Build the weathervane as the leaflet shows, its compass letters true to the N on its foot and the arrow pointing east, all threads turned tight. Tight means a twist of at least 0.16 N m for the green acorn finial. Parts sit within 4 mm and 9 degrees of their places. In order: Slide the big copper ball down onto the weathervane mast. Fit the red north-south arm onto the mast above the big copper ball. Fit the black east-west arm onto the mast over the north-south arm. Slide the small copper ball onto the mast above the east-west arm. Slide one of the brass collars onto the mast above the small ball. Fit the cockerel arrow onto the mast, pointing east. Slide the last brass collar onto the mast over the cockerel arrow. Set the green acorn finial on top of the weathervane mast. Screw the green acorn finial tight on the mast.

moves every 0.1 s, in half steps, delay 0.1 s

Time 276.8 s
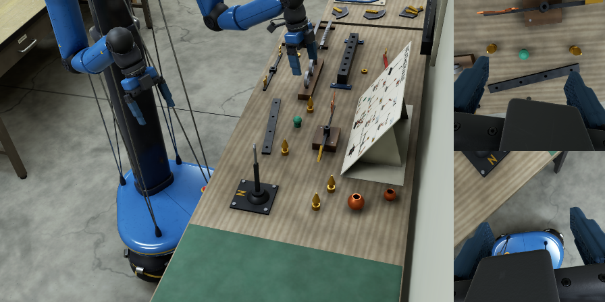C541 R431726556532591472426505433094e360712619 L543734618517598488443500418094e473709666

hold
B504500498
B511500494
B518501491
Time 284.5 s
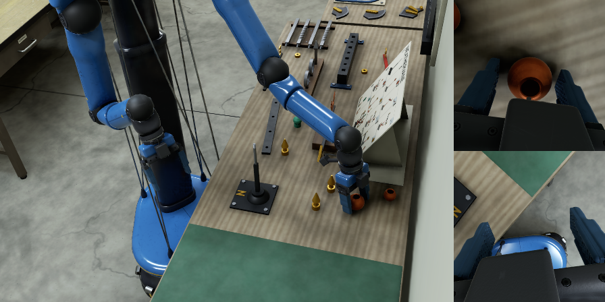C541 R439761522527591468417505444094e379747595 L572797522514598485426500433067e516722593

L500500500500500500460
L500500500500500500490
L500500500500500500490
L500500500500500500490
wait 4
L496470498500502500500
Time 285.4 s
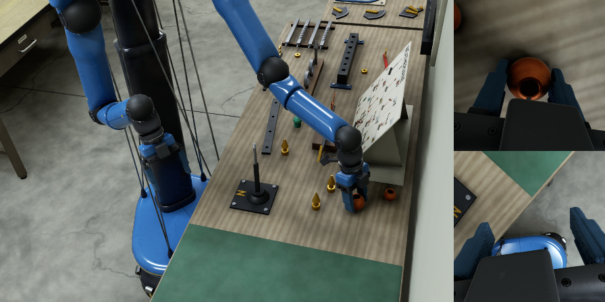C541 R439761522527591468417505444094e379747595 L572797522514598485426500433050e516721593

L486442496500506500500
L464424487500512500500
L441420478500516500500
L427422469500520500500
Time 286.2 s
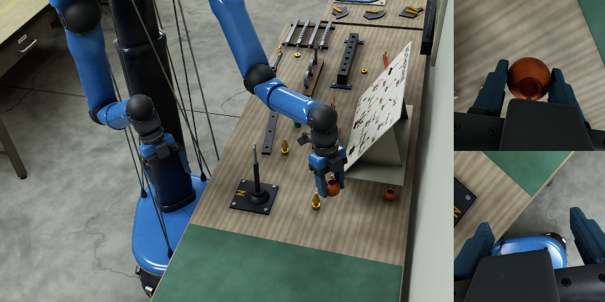C541 R439761522527591468417505444094e379747595 L549770512511598482413500451050e506727593

L410452457500522500500
L414458459500518500500
L420462461501514502500
L438470470500512503500
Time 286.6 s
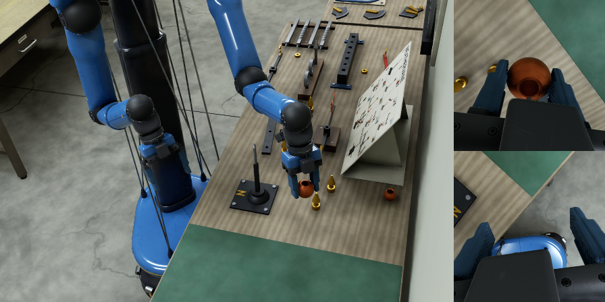C541 R439761522527591468417505444094e379747595 L530760503508598481407500464050e499725587

L459482481498508501500
L480490491
hold
hold
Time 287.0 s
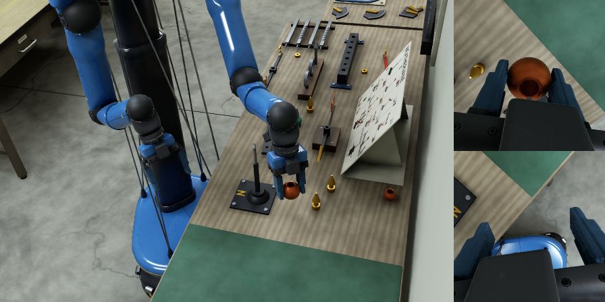C541 R439761522527591468417505444094e379747595 L522757499506598480405500469050e496723584

hold
B499502500
B494507500
B487515500
B479523500
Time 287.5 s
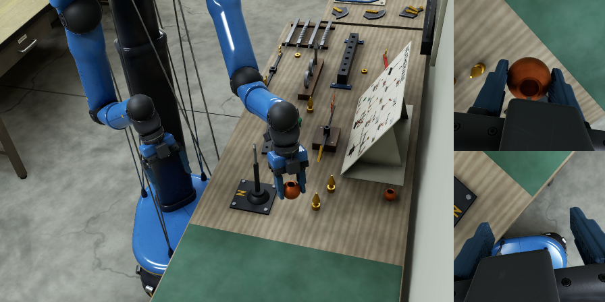C541 R440761523528591468417505444094e379747596 L523757500506598480405500469050e496723585

B474529501
B470534501
B467537501
B466538500
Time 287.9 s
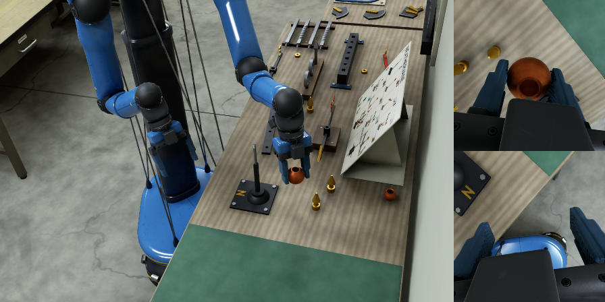C541 R444761539528591468417505444094e384747611 L527757516506598480405500469050e501723601

B468537500
B470534500
B473530501
B478525501
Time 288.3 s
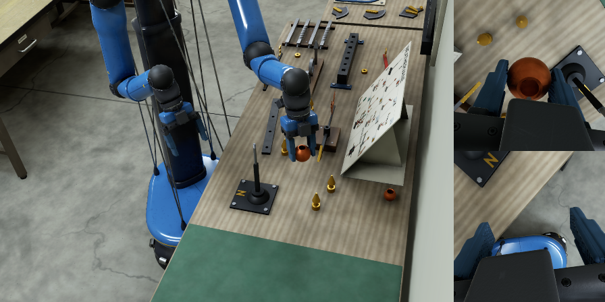C541 R451761560528591468417505444094e390747632 L534757538506598480405500469050e507723622

B484519500
B490511500
hold
hold
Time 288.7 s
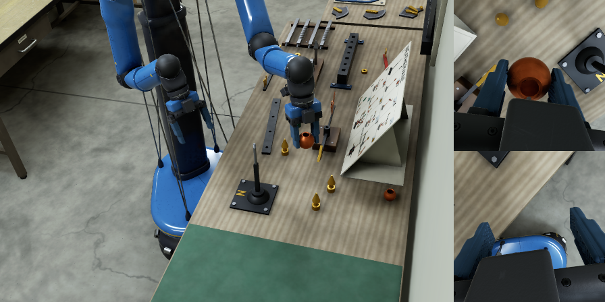C541 R454761572527590467417505444094e393747644 L537757550506598480405499468050e510723633

L476484489500504500500 B500500500
L454462483500508500500
L438440483500514500500
L428428483500518500500
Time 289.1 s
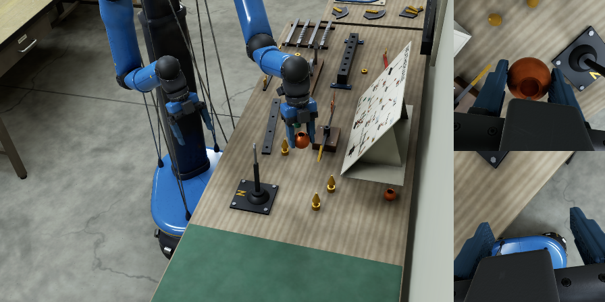C541 R454761571528591468417505444094e393747644 L532753547506598480404500471050e508722632

L419428475500520500500
L415442470500522500500
L411460466500520500500
L414478466500518500500
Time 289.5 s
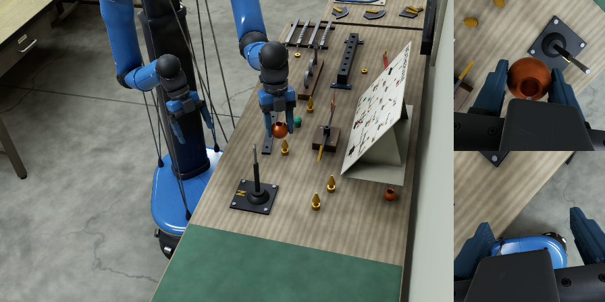C541 R454761572528591468417505444094e393747644 L515739542503598479401500486050e502716625

L433492477500512500500
L453498486500506500500
L477498493
hold
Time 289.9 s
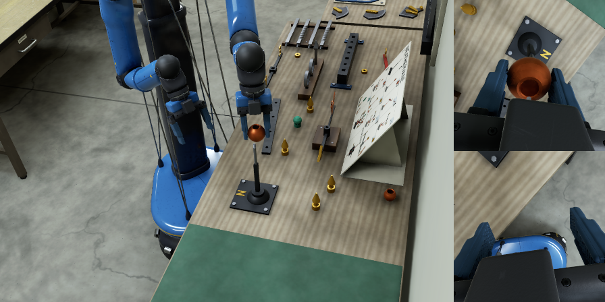C541 R454761572528591468417505444094e393747644 L500736536501598479400500495050e495712621

hold
hold
hold
L498508501500502500505
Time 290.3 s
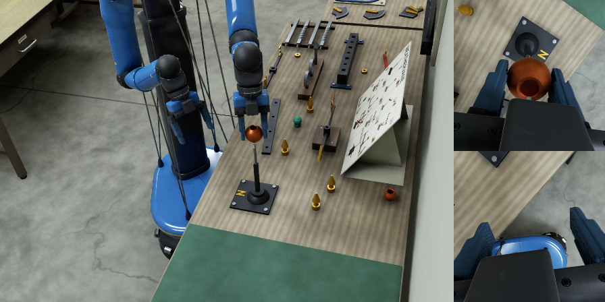C541 R454761571528591468417505444094e393747644 L500736536501598479400500495050e495712621

L498520504
L500530503
L500538500
L500560500
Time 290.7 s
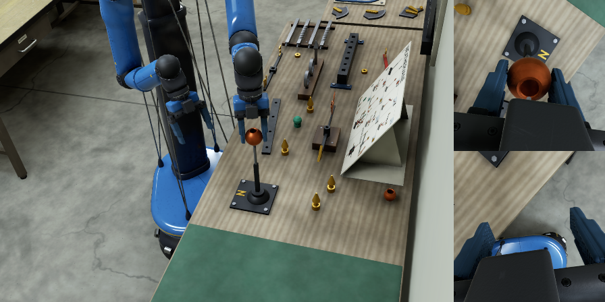C541 R454761572528591468417505444094e393747644 L499740536501598479400500496050e495714622

L500576500
L500568500
L500554503
L498538501498500501500
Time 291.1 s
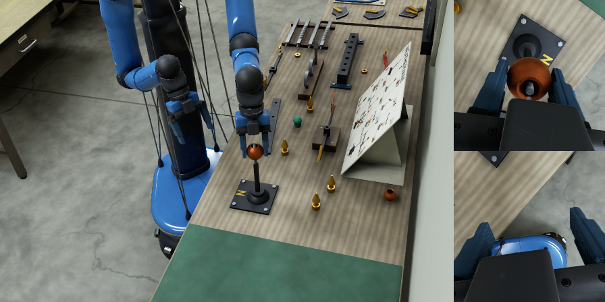C541 R454761572528591468417505444094e393747644 L499755536501598479400500496051e495718626

L500526500496500501500
L502514499487498500500
L500504500479500499500
L499502498470500498500
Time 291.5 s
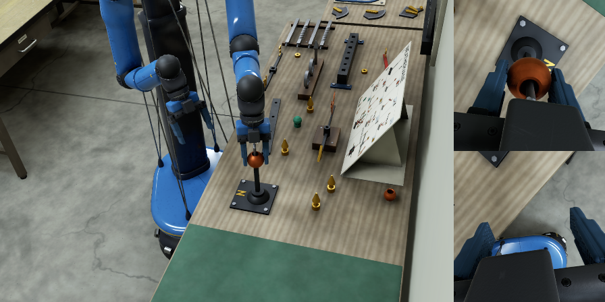C541 R454761571528591468417505444094e393747644 L499761536501597475400500496051e495721629

L500502497465500497500
L500504497463500499500
L500504497462500500500
L499504496464500500500
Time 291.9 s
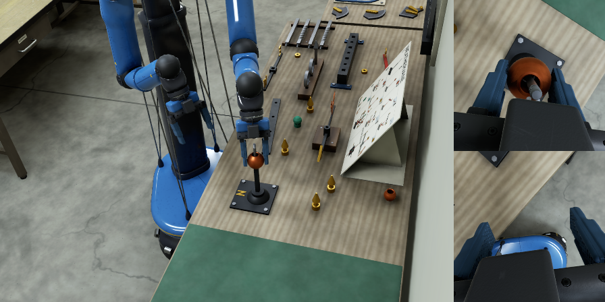C541 R454761572528591468417505444094e393747644 L499762536502588452400500496051e494731641

L500506497470500498500
L499514498479500499500
L499528498487500500500
L499554498494500499500
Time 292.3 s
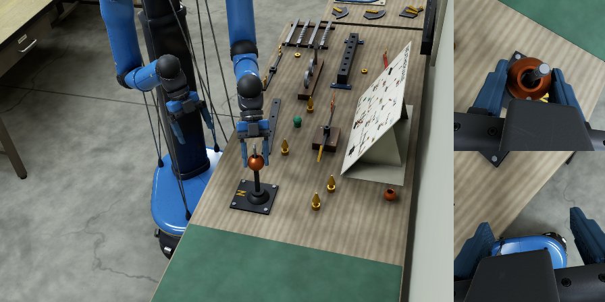C541 R454761572528591468417505444094e393747644 L499764535502575434400500496051e494738652

L500578500
L500584500
L500576500
L500556503
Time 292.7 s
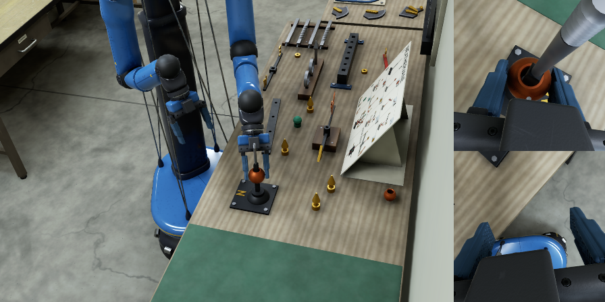C541 R454761572528591468417505444094e393747644 L499779535503573432400500496051e493739655

L500534503
hold
L500502500
hold
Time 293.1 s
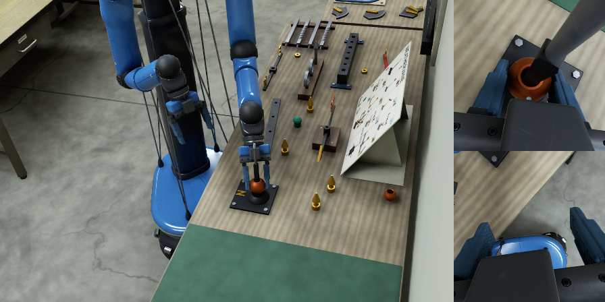C541 R454761572528591468417505444094e393747644 L499788535502573432400500496051e493739655

hold
L500500500500500500519
hold
hold
hold
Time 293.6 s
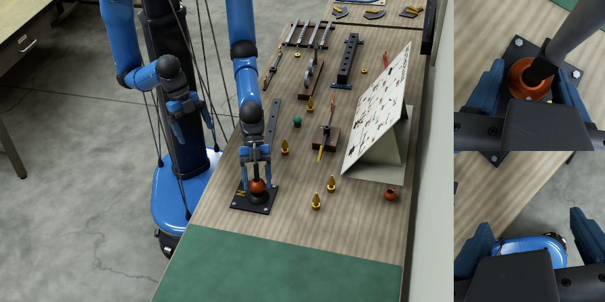C541 R454761572528591468417505444094e393747644 L499788535503573432400500496067e493739655

hold
hold
L500476523
L505452547500494500500
L522440572503478500500
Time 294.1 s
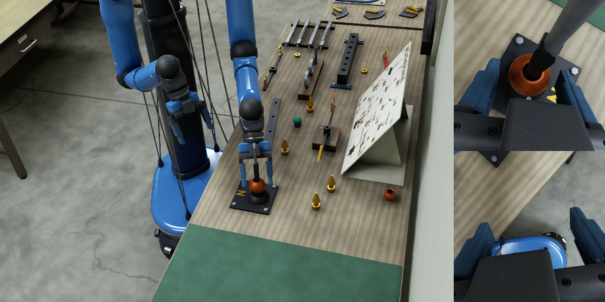C541 R454761571528591468417505444094e393747644 L499784538503573432400500495069e493740657

L545438589507458502477
L572448591510444503500
L594462583511436504500
L606474579509432505500
